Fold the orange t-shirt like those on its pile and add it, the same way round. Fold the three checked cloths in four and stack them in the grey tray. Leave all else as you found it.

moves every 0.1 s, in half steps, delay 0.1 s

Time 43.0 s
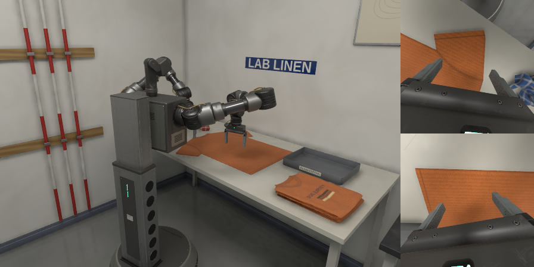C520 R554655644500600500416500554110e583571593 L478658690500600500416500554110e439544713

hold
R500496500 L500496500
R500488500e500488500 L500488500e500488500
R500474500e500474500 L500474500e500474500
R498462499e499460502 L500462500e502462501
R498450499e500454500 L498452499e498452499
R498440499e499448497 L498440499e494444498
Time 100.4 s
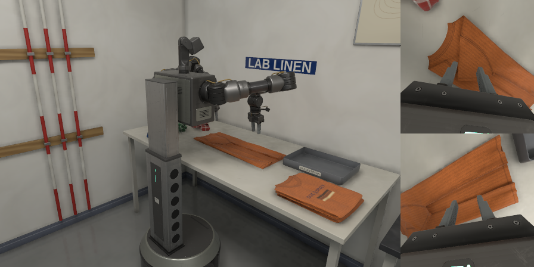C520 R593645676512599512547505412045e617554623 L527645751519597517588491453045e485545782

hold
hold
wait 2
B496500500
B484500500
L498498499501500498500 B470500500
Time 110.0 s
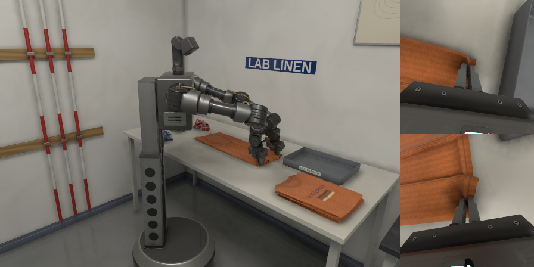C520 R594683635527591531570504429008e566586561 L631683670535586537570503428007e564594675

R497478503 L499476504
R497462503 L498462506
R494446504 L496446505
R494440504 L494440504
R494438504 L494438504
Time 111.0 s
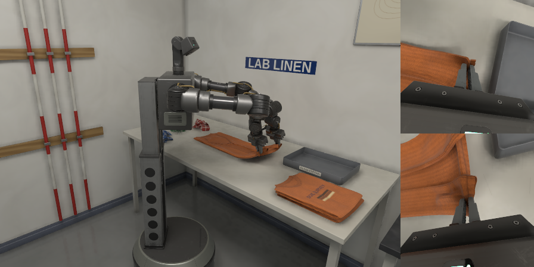C520 R592662637526591531570505429008e568571560 L629662672534586537570503428006e569577687

Le501486498
R500496500e502492501 L500496500
Re502494501
hold
hold
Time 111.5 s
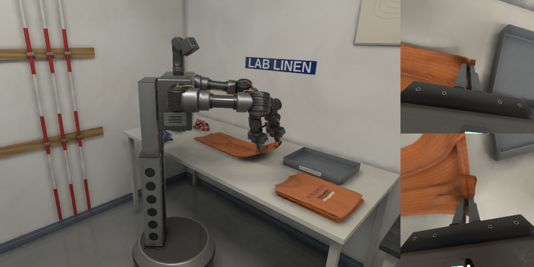C520 R592660637526591531570505429008e568570560 L629660672534586537570503428006e569575687

hold
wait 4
R500494500 L500494500
R500486500 L500486500e500482500
R500472500498500499500 L500470500497500501500e503468503
R498458499496502501500 L498458499495500502500e504458512
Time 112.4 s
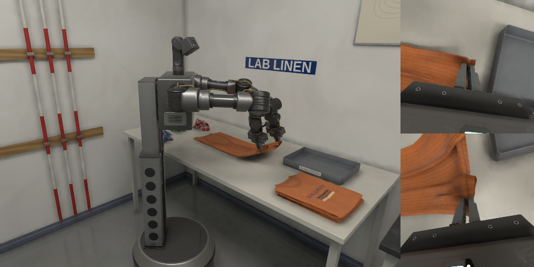C520 R592658637526591531570505429008e568568560 L629659672534586537570503428006e570572687

R497446501496502501500 L499444502e501450515
R499438504496502501500 L499438502495502502500e500444517
R499436504494500500500 L499434502495502502500e498434512
R497434501494502500500 L497434501495502502500e495432513
R499432504494502500500 L497434503495500502500e493434514
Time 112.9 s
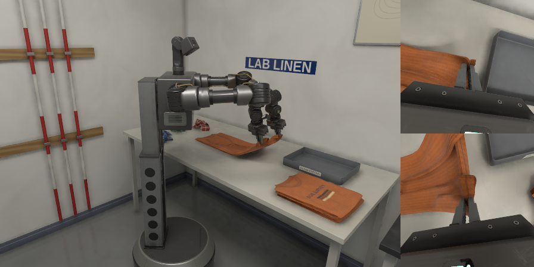C520 R592645638526592528569502428008e567557562 L629645672533589533569501428006e569558690

R497432501494502500500 L497432503495500502500e490436516
R499430504493502502500 L499430504493502502500e489436517
R497426503491502501500 L499426504493504502500e487438525
R498422506492502499500 L498422506491504501500e485438529
R495420507492502499500 L495420507492502499500e480430525
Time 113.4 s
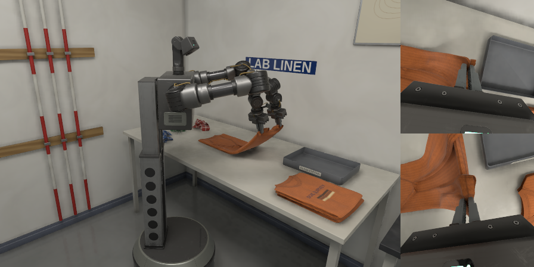C520 R592631638526594523568499427008e565546565 L629631673532590528568499427006e568546694

R495426507492502499500 L495424507492502499500e478434526
R493434508489502500500 L493432508492502499500e481446529
R492452510490502498500 L491452512491504501500e486466539
R487468517490504498500 L487468517490504498500e488474549
R479482528490504498500 L479484528490504498500e486480567
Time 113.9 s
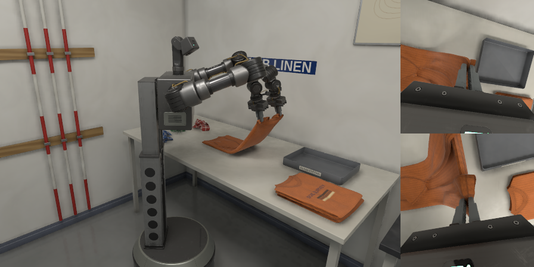C520 R590614640527595515567493426008e561533571 L627614674533592521566493425006e563533701

R466488541488504498500e477466568 L468488540489504496500
R456492550489502496500e469460580 L456494550489504496500
R450496554489502494500e467466584 L450494556491502497500
R450500554491502495500 L448498554492502497500
R454504549 L454504549494502498500
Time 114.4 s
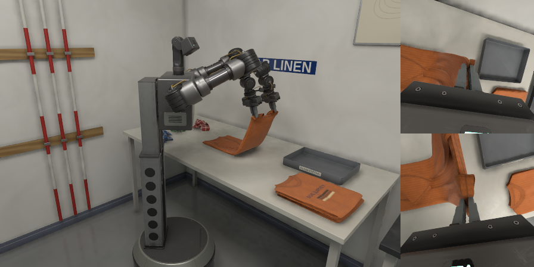C520 R581611651530595506564484425008e555525591 L618611685536592512564485424006e558528725

R458514544496502499500 L460514545496502499500
R461520543 L461522543498502499500
R464524540497500497500 L464524540498502499500
R468522535 L466524534
R476518525499500497500 L476518525498500499500
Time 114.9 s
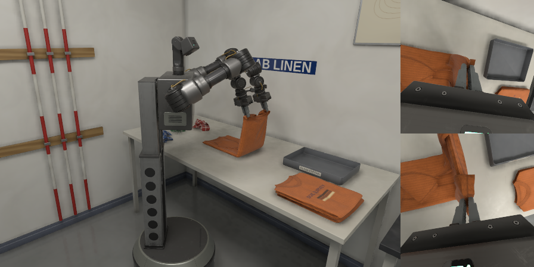C520 R573615660532595503563481425008e552527602 L610614695538592509562482424006e554530737

R484514515 L484514515
hold
hold
hold
hold
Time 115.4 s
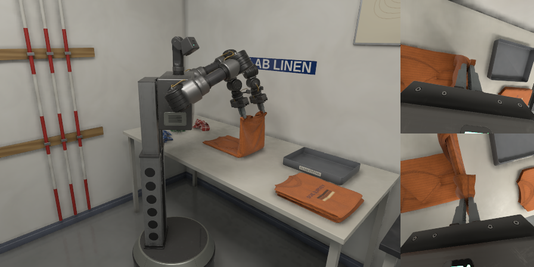C520 R570617664533594502563480425008e551528607 L606617699538592508562481424006e552532742

hold
hold
hold
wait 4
R501500498500502500500 L501500496 B500500501
R499500496 B500500503
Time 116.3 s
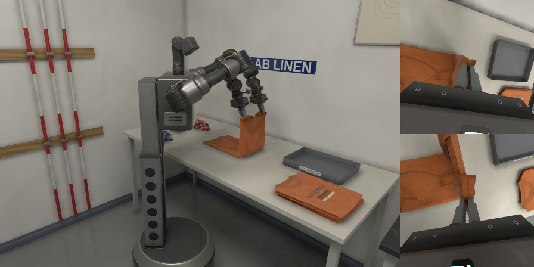C520 R569617664533594503563480425008e551528607 L606617699538592508562481424006e552532742

R500500494 L502500494500502500500 B500500505
L502500494 B500500507
R502500494500502500500 L503500491 B500500508
R503500492 L505498487501502498500 B500500510
R503500486498504499500 L506498483501504498500 B500500512
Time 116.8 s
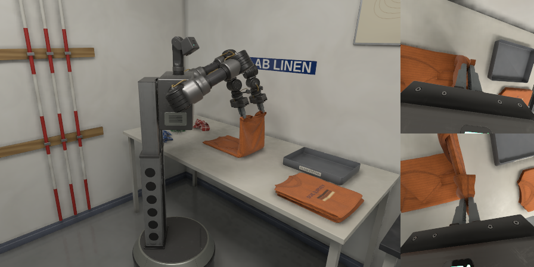C520 R569618665533594503564480425008e552528608 L606618700538592508563481425006e551532743

R504498484498504499500 L509498480500504500500 B500500514
R505498481500504500500 L511500476498504499500 B500500515
R506500479500506500500 L513500471498506499500e511496476 B500500516
R505500474500506500500 L514500467500508500500 B500500517
R508500473500508500500 L516498463500508500500 B500500518
